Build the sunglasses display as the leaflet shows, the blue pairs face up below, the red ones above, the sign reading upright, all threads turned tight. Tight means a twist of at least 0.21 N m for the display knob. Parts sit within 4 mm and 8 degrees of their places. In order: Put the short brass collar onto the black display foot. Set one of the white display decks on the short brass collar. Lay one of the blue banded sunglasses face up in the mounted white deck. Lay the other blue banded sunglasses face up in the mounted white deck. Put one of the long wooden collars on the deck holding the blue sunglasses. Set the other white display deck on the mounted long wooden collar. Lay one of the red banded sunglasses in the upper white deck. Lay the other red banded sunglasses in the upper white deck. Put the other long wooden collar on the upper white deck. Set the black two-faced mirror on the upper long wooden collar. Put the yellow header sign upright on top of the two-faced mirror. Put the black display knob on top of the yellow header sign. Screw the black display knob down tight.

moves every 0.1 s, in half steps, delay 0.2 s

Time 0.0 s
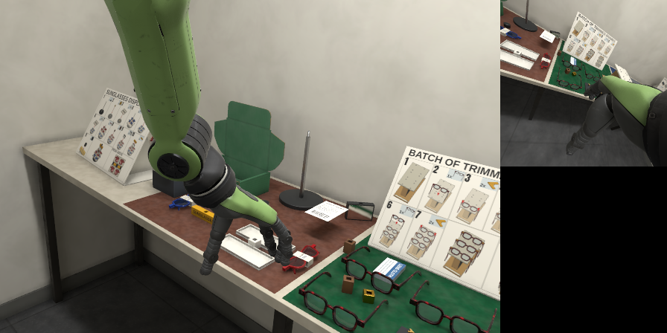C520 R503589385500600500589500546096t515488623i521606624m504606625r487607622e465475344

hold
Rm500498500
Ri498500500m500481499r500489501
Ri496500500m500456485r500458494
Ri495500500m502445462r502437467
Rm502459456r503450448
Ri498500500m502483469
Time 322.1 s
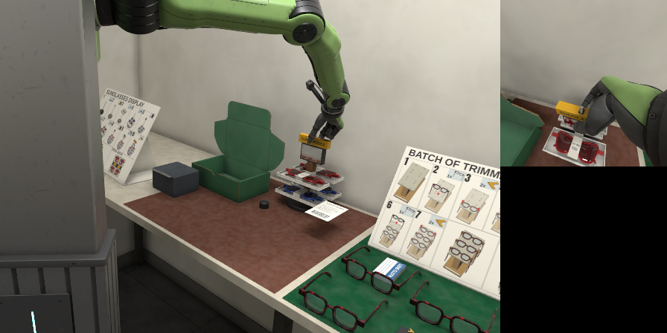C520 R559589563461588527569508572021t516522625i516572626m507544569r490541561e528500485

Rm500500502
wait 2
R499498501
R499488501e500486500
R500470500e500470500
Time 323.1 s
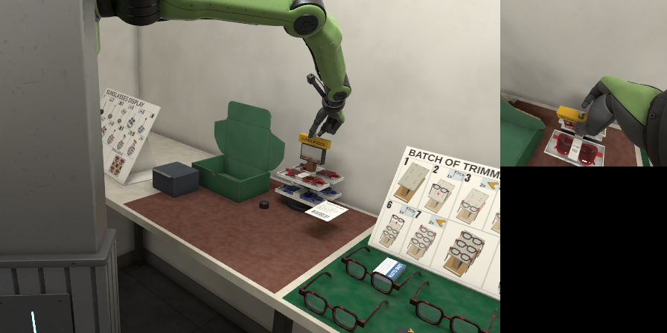C520 R559583563461588527569508572021t515522625i515572626m506544574r490540566e528495485

R497452497e500456500
R497456497e500458500
R496466496e500460497
R496482496e500476497
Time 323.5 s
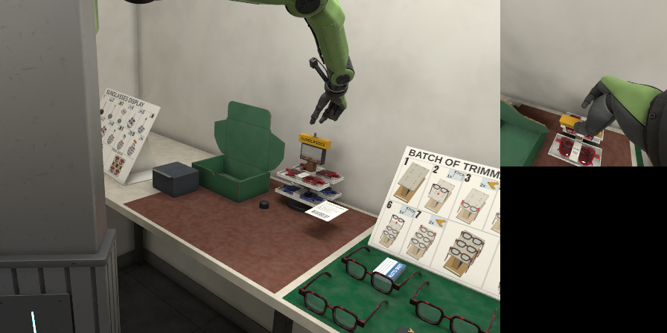C520 R559572564460588527568509572021t515522625i515572626m506544574r491540566e528484486

R499494499
hold
hold
hold
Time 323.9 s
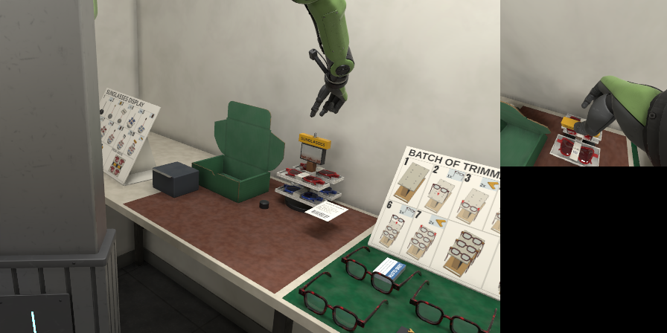C520 R559567563461588527569508572021t515522625i515572626m506544574r490540566e528479485

R501502507509506492500t500499500i499500500
R505506511516512482500t500493500i499507500
R505508517518518478500
R504506521519522477500
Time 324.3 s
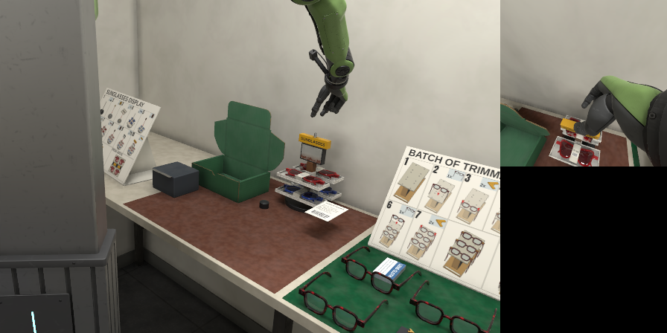C520 R559568564464588530570505571021t515522625i515572626m506544574r490540566e528480484

R501502521516526476500
R498498518513530476500
R494496511509532478500
R491496505506534480500
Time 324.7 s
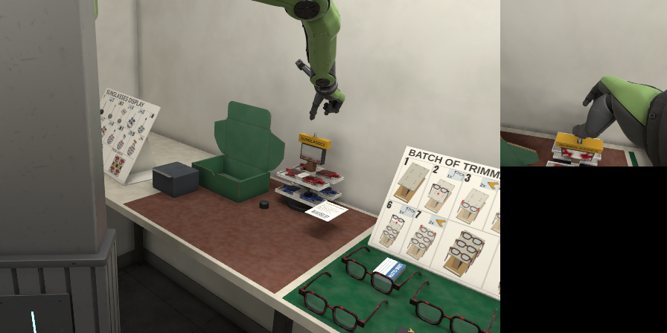C520 R561569569489588547581481555031t515515625i515579626m506544574r490540566e528491475

R486496500502534484500
R483496494499536487500
R479498487497538491500
R472500479493538496500
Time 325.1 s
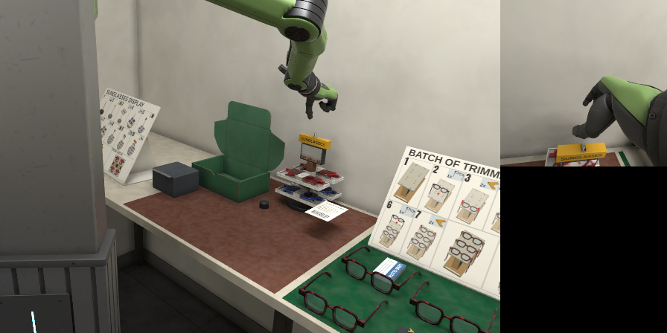C520 R560568570510586550588469536031t515515625i515579626m506544574r490540566e527500473

R464506471490540498500
R454514463487540504500
R442524459484540509500
R432532454481540515500
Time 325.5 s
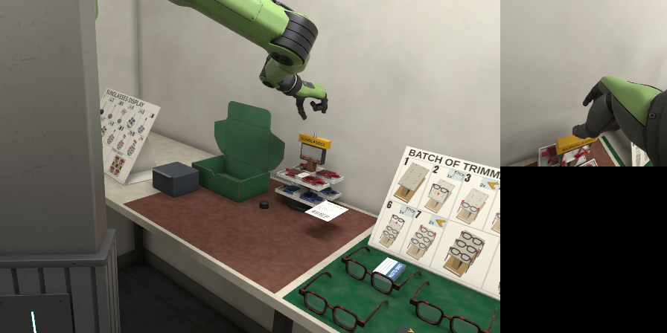C520 R553569564528588538594467507031t515515625i515579626m506544574r490540566e520516473

R422542455478538521500
R415552456477534525500
R414558461477528525500
R418558468479522525500
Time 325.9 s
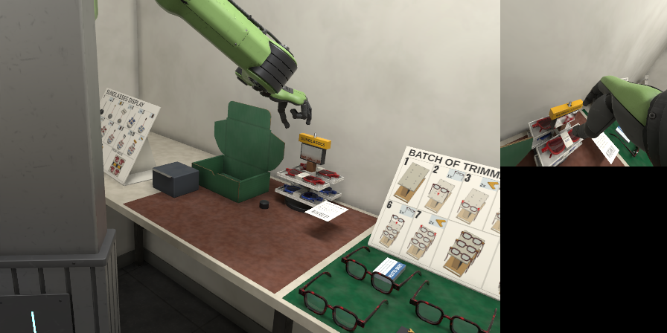C520 R538577554524596517596478483031t515515625i515579626m506544574r490540566e508532477

R429552477484518521500
R444542484488512517500
R469524493493506510500
R490508498
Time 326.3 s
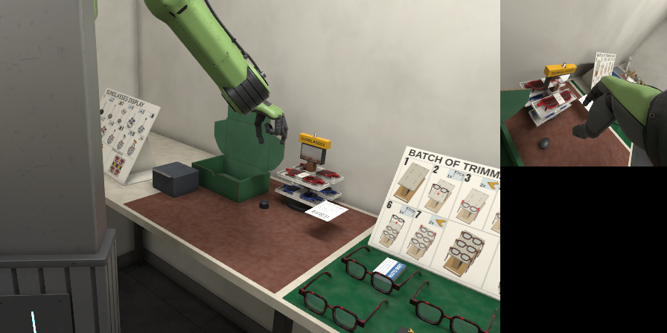C520 R522588547511599501595490471031t515515625i515579626m506544574r490540566e499540480

hold
hold
R500504500
R500512500e500510500
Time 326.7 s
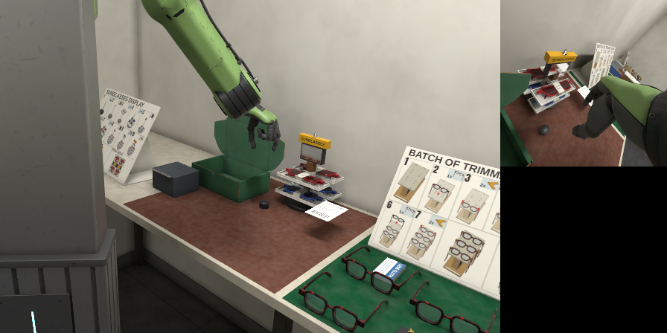C520 R518591546506600498595493469031t515515625i515579626m506544574r490540566e496543481

R500524500e501524499
R500536500e500536500
R499544501e499542499
R499554501e497546500
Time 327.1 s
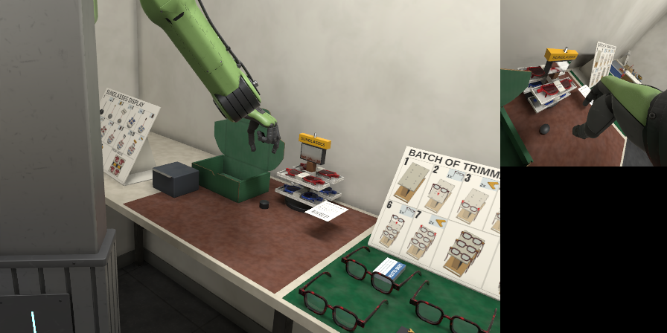C520 R518594546506600498595493469031t515515625i515579626m506544574r490540566e496545481

R499552501e497546500
R499546501e499544499
R499542501e500542500
R500544500e500544500
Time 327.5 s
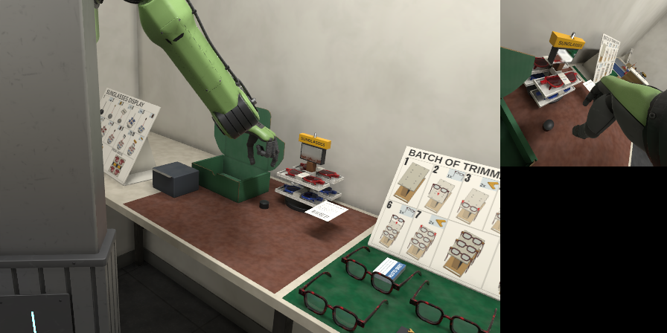C520 R518605546506600498595494469031t515515625i515579626m506544574r490540566e496555480

R500544500e500544500
R499544499e500544500
R497544500e500544500
R499544501e500544500
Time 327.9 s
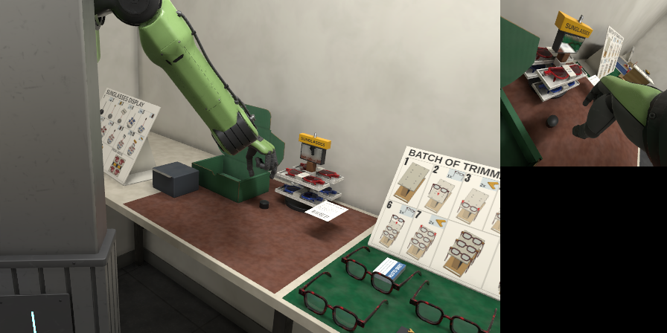C520 R518615546506600498595494469031t515515625i515579626m506544574r490540566e496565480

R499544501e500544500
R500544500e500542500
R500536500e503542500
R499524501e503532500
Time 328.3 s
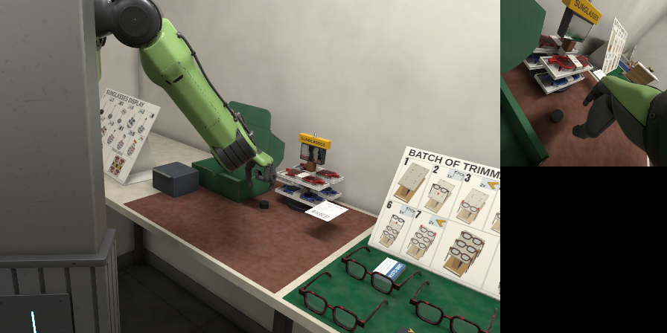C520 R518625546506600498595494469031t515515625i515579626m506544574r490540566e496575480

R499512501
hold
hold
hold
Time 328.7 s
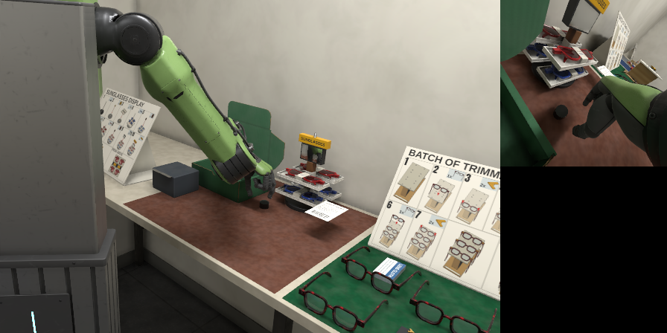C520 R518631546506600498595493469031t515515625i515579626m506544574r491540566e496582481

hold
R512514519500500503500
R523530536500500506500
R521540537503500506500
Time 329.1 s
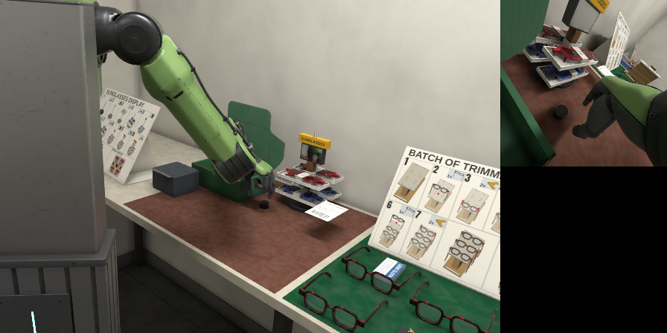C520 R518631546506600498595494469031t515515625i515579626m506544574r490540566e496582481

R515544527504500507500
R509536513
R504522504503500503500
R501510501
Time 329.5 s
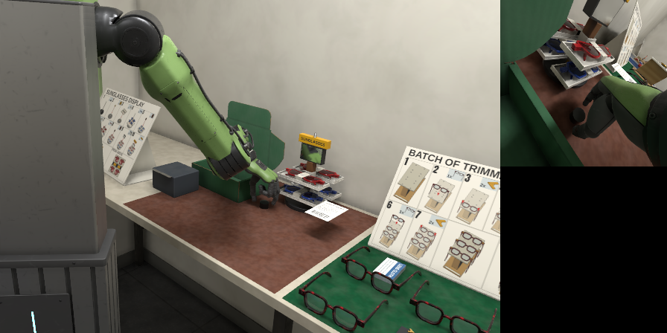C520 R522640554501600499595499469031t515515625i515579626m506544574r490540566e493582487

hold
hold
Rt500507500i500494500
hold
Rt500507500i500493500
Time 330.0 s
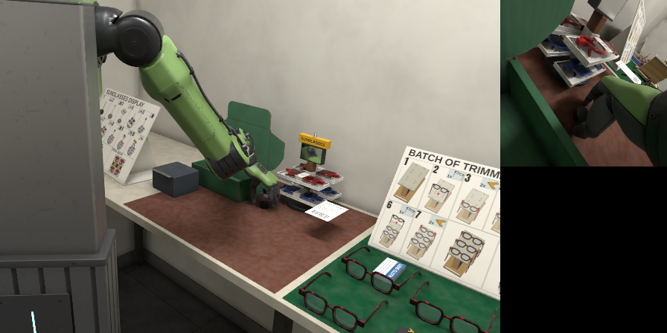C520 R522642554500600500595500469031t515515625i515579626m506544574r490540566e492583488

Rt500505500i500493500
Rt500505500i500493500
Rt500505500i500493500
Rt500505500i500492500
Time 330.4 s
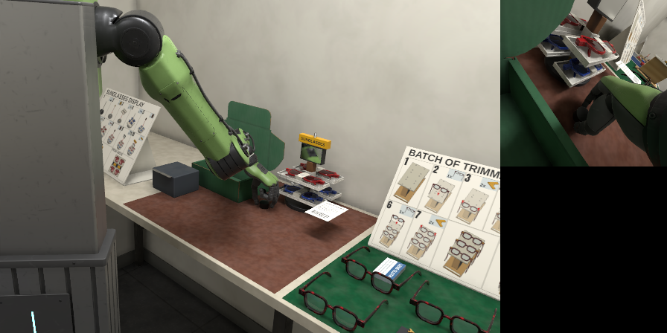C520 R522642554500600500595500469019t515523625i515571626m506544574r490540566e492583488

Rt500503499i500495499
Rt501509498i502490497m500500498r500500498
Rt501515496i502486495m500500497r500500497
Rt501517495i502485495m500500497
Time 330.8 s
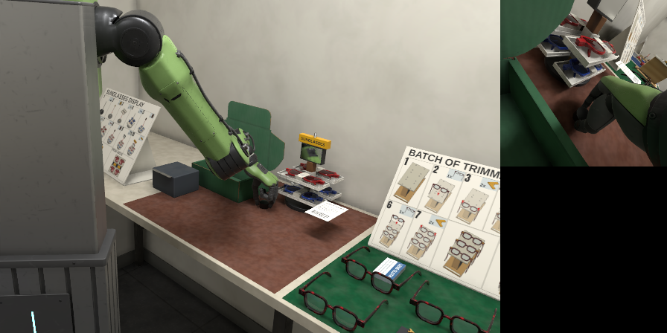C520 R522642554500600500595500469015t515525625i515566627m506544574r490540566e492583488

Ri502486496m500500497r500500497
Rt501515496m500500497r500500497
Rm500500497
Rm500500497r499500497
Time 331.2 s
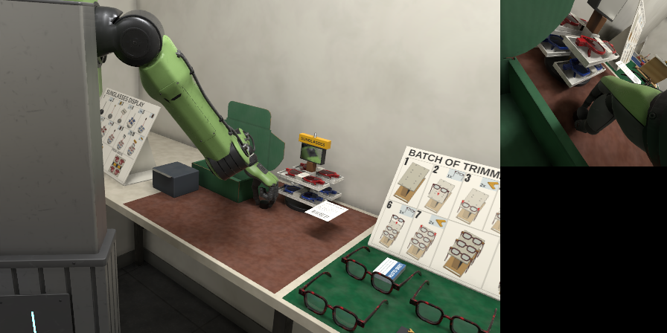C520 R522642554500600500595500469013t515526624i515566626m506544571r491541562e492583488

hold
R500492500m500500497r500501497e500494500
R500478500e500480500
R500462500t502515496m500500497r500501498e500464500
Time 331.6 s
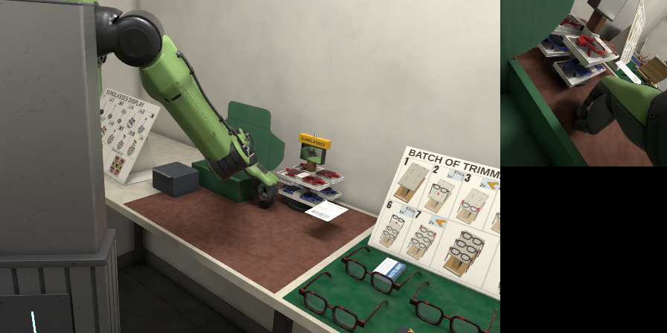C520 R522642554500600500595500469013t515526624i515566626m506544567r490541558e492582488

R499450499e501456499
R499442499e504454499
R500448497m500501498r500501499e503454500
R501456499e500456500
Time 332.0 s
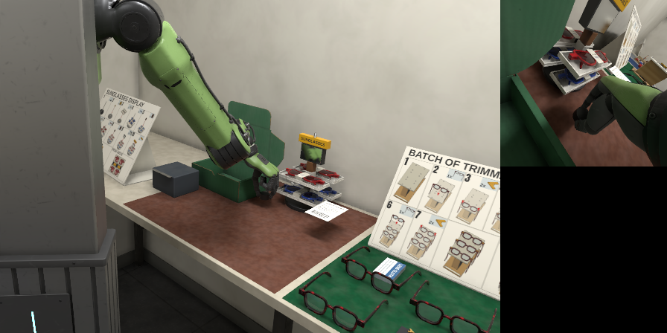C520 R522633554500600500595500469013t515526624i515566626m506544564r490542557e492576488

R500458500e500458500
R500454500e500456500
R500456500e500456500
R500464500e497458500
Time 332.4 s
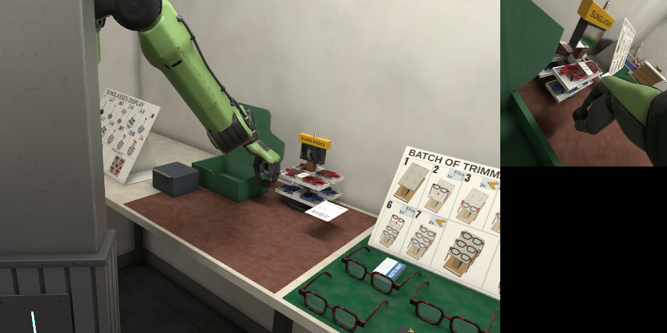C520 R522622554501600500595499469014t515526624i515566626m506545562r490543556e492565488

R499480499e497472500
hold
R500500500
hold
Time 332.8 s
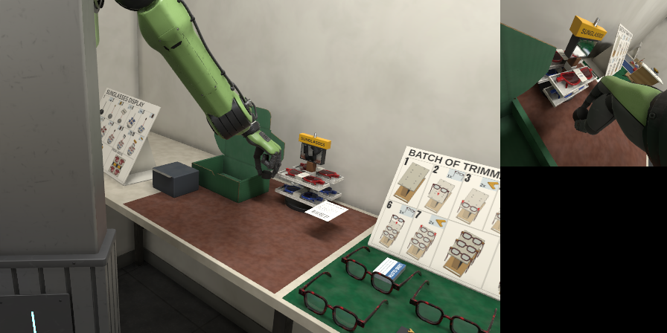C520 R522616554500600500595500469014t515526624i515566626m506545562r490543556e492557488

hold
hold
B500500497
B500500486
B500500470
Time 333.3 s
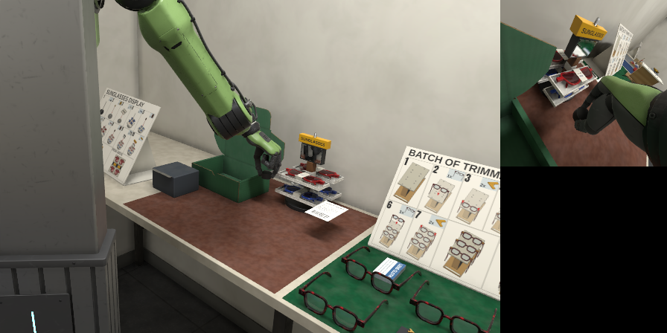C520 R522616554500600500595500469014t515526624i515566626m506545562r490543556e492557488

R503500497 B500500454
B500500443
B500500435
R498500499 B500500431
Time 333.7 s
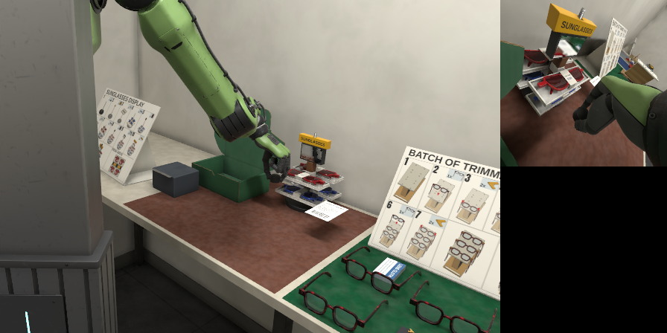C520 R533616541500600500591500459014t515526624i515566626m506545562r490543556e497557476

B500500432
R498498499500502500500 B500500437
R500498500 B500500446
R499498502500500500500 B500500459
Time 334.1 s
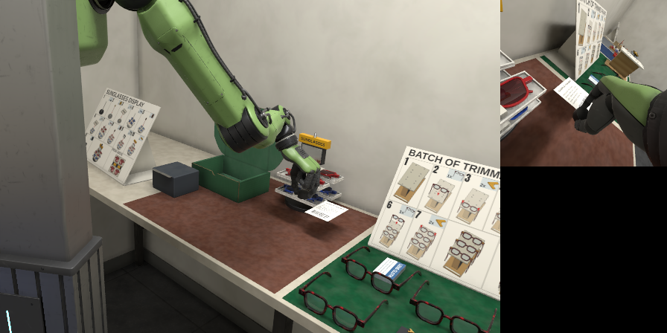C520 R549616516500600500582500443014t515526624i515566626m506545562r490543556e501557461

B500500474
B500500490
R498500504
hold
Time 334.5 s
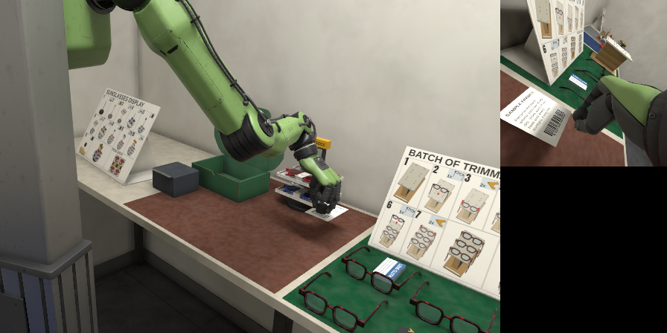C520 R557616496500600500574500432014t515526624i515566626m506545562r490543556e502557449

R500498500
hold
hold
hold
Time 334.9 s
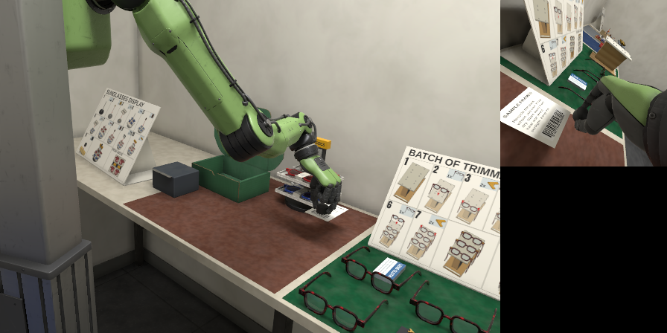C520 R557616497500600500574500432014t515526624i515566626m506545562r490543556e502557449

R509476515498488499500
R519448532498476499500
R522430550498464499500
R521422563497456501500
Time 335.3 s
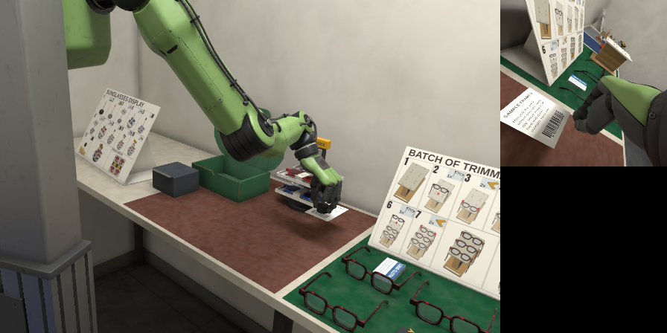C520 R558614497500600500576500435014t515526624i515566626m506545562r490543556e503556449

R518420577497450501500
R511424587497448501500
R504428593499446502500
R500434598499446502500
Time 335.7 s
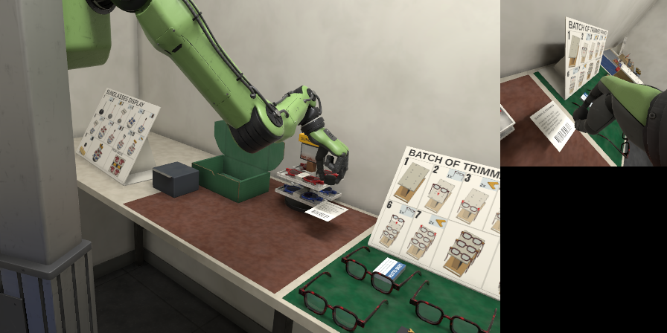C520 R562598511500600498593499462014t515526624i515566626m506545562r490543556e507553453

R500438600500446500500
R496444602499448497500
R495452604501450498500
R494462604501454498500
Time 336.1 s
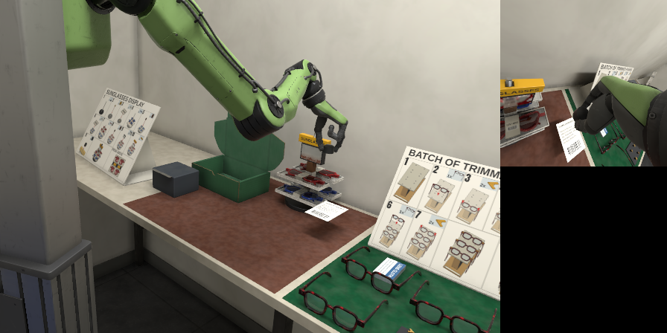C520 R563583532500600497600500502014t515526624i515566626m506545562r490543556e508550466

R495484589501462498500
R499502569501472498500
R499506539500484500500
hold
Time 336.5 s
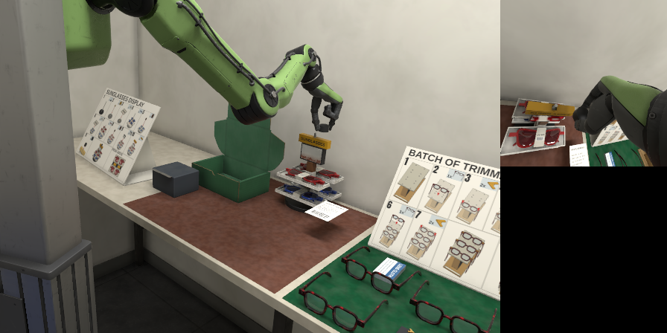C520 R562575553503600497593499536014t515526624i515566626m506545562r490543556e506545481

hold
hold
R494502510506502502500
R488506523507502503500
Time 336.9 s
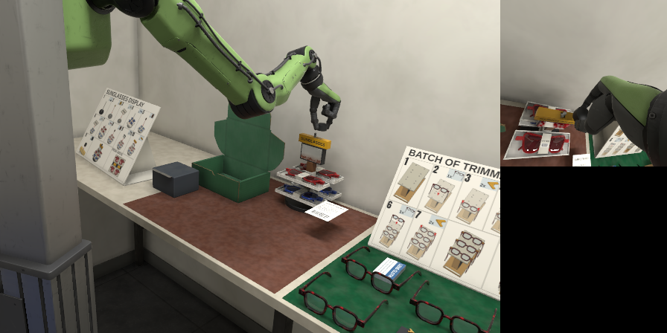C520 R562576558503600497591499542014t515526624i515566626m506545562r490543556e505544485

R487508525505498504500
R490510520501496503500
R492510514502496501500
R494508508
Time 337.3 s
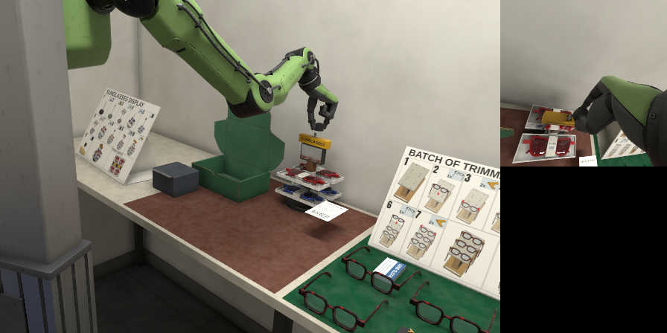C520 R560577563501600500591499542014t515526624i515566626m506545562r490543556e503544488

R497504503500498500500
hold
hold
hold
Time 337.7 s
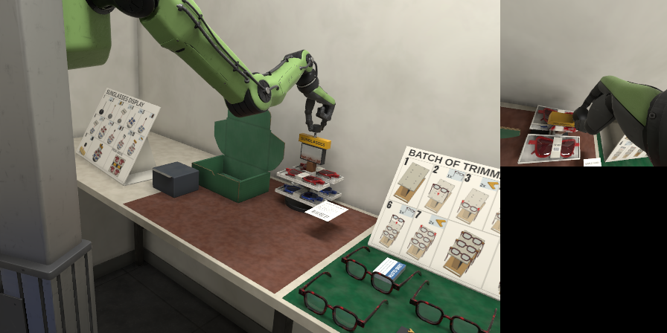C520 R559579564500600501590499544014t515526624i515566626m506545562r490543556e502544488

R500502500
R500504500
R498506499e500508500
R498506499e500510500
R500506500e500510500
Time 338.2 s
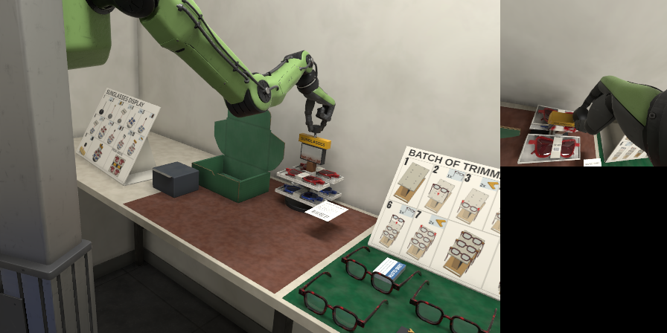C520 R559579564500600501590499544014t515526624i515566626m506545562r490543556e502544488

R500506500e500508500
R500508500e500508500
R500508500e500506500
R500506500e500506500
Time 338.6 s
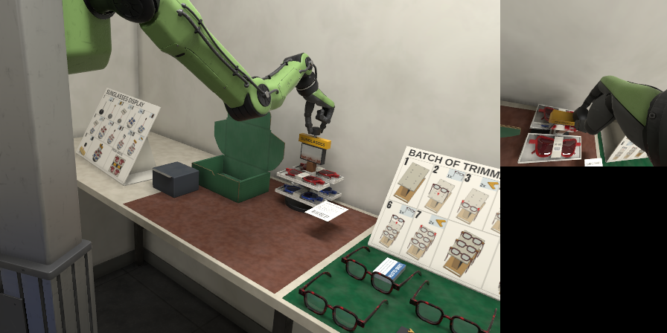C520 R559581564500600501590499544014t515527624i515566626m506545562r490543556e502547488

hold
R500500500
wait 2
Rt500503499i500497499m500500501r500500501
Rt500496500i500504500m500500502r500499502
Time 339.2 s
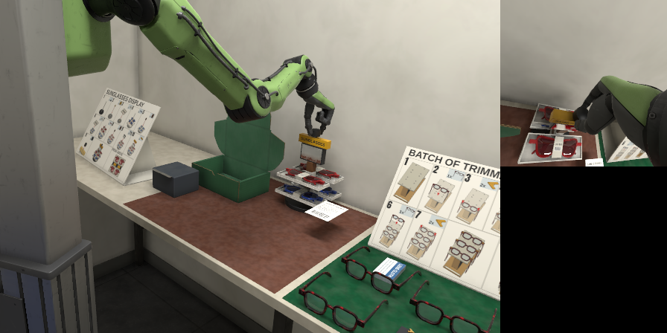C520 R559582564500600501590499544014t515526624i515566626m506545562r490543556e502547488

Rt498496500i502504500m500500503r500499503
Rt493498500i508502500
Rt486502500i513498500m500500502r500500502
Rt484507500i514494500m500499502
Rt489508500i510492500r500500501
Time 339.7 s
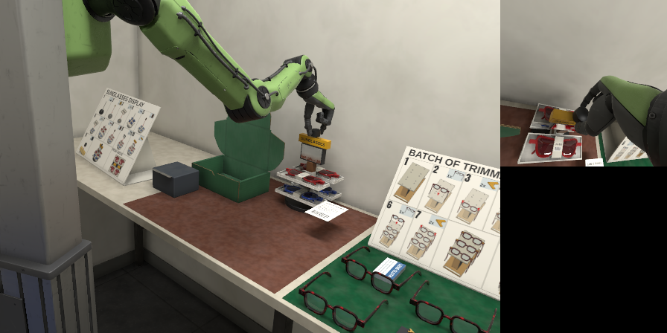C520 R559582564500600501590499544019t511523624i520569626m506545565r490542559e502547488

Rt498509500i503492500m500500502r500500501
Rt505510500i497491499
Rt508510500i494491498r500500501
Rt508506500
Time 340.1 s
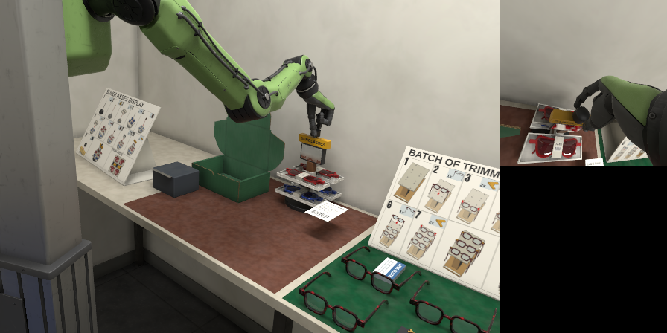C520 R559582564500600501590499544006t498532625i532560626m506544567r490542560e502547488

Ri495494498
Rt509504499i494495498m500500501r500500501
Rt510504499i493495498
Rt511505498i492495497
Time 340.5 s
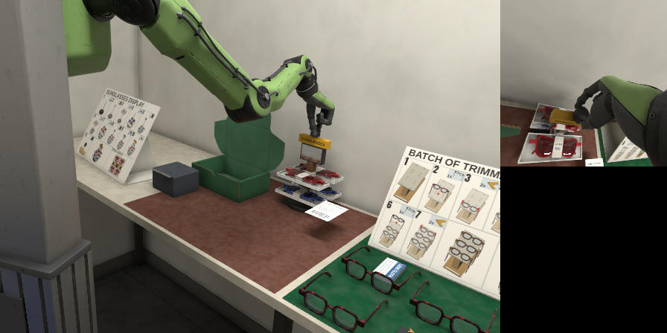C520 R559582564500600501590499544006t501532625i529560626m506545568r490542561e502548488

Rt512506498i492494497
R498500499t512507498i493494497
Rt511508498i494492498
Rt510509498
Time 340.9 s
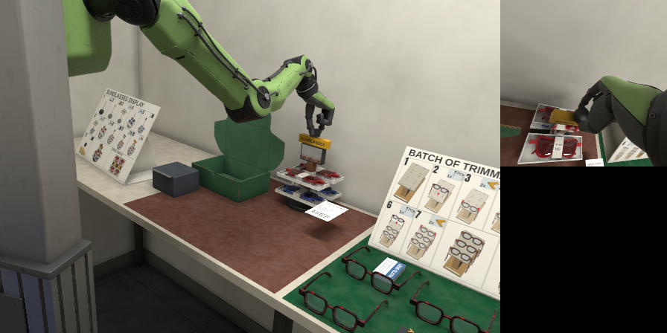C520 R559582564500600501590499544013t508527625i520565626m506545569r490542562e502548488

Rt505500500i497500500
Rt503497500i499503500
Rt501496500i500504500
R500500500t496497500i504502500
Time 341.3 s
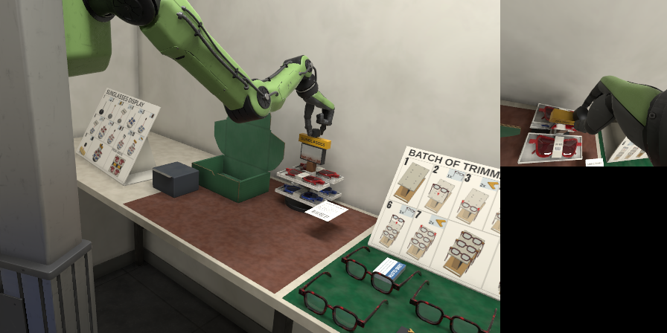C520 R559582564500600501590499544016t516525625i515567626m506545569r490542562e502548488

Rt488501500i511499500
Rt483506500i516494500
Rt484508499i514492499
Rt493509499i507492499
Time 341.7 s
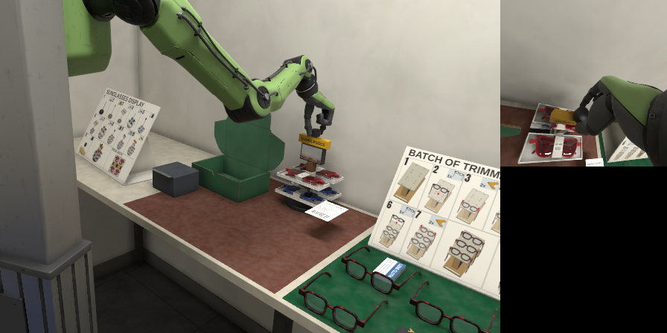C520 R559582564500600501590499544018t506524625i526568626m506545569r490542562e502548488

Rt502509500i499492499
Rt507510500i494491499
Rt508507500
Rt508506500i495493498
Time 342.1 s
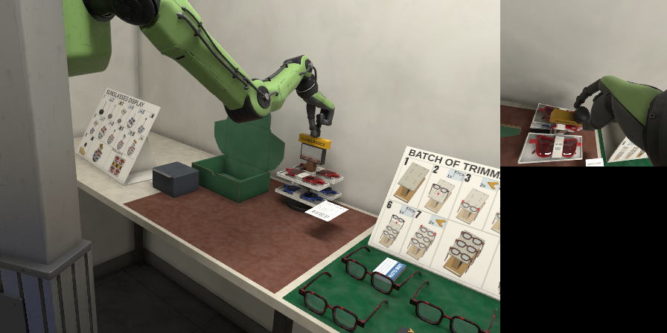C520 R559582564500600501590499544005t499532625i531560626m506545569r490542562e502548488

Rt509505499i495494497
Rt510504499i494495497
Rt511505498i492495497
Rt512505499i492495498
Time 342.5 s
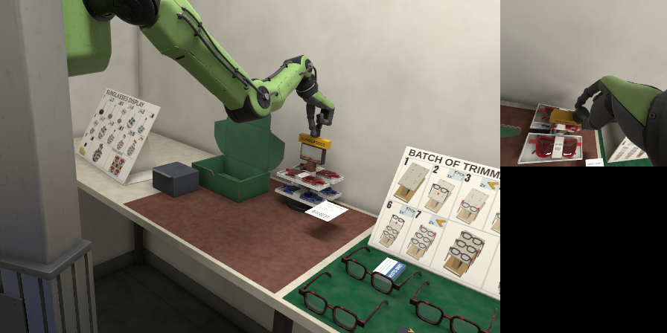C520 R559582564500600501590499544007t501531625i529561626m506545569r490542562e502548488

Rt513507499i492494498
Rt512508498i493492498
Rt510509498
Rt506501499i497499499
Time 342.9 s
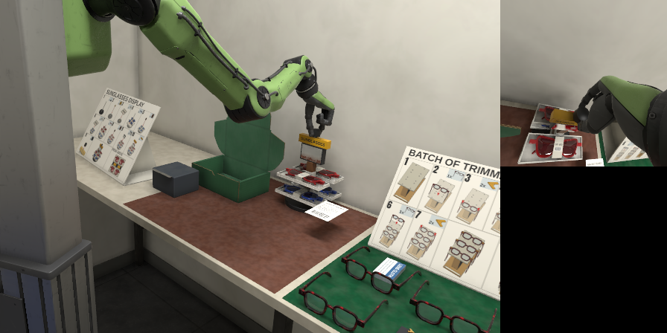C520 R559582564500600501590499544015t511526625i518566626m506545569r490542562e502548488

Rt504499500i499502500
Rt503497500i499504500
Rt498497500i501503500
Rt491499500i508500500
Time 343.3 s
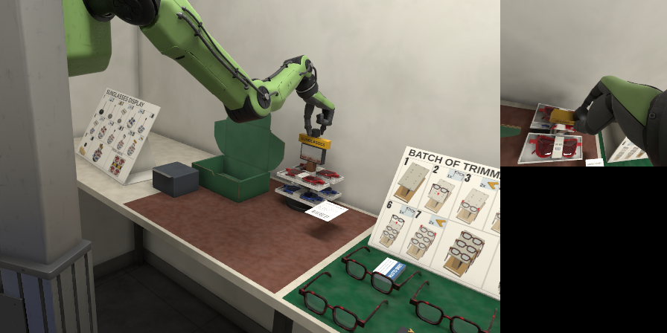C520 R559582564500600501590499544018t517524625i515569626m506545569r490542562e502548488

Rt484504500i514496500
Rt483508500i516492500
Rt489509499i509492499
Rt498509499i501492499
